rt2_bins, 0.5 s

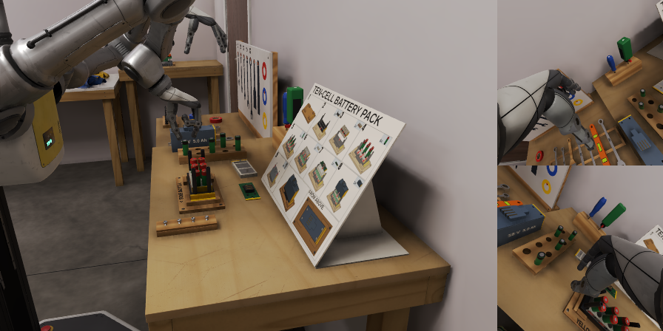R 463 80 120, 0 -1 -100, 97 23 0, 14, tips 15 29 134, 16 72 135, 7 47 80, -11 43 71. L 560 368 326, 0 0 -100, -100 0 0, 104, tips 9 10 133, 25 -112 135, 6 -113 135, -11 -113 131. Base. Camera 419 -1038 448, 18 91 -36, 98 -21 -2

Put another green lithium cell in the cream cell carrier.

0 126 195 109 130 128 149 220 128 128 128 128 128 128 128 128 128 128 128 128 128 128 128 128 128 128 0 128 128 128 128 128 128 128 128 128 128 128 128 128 128 128
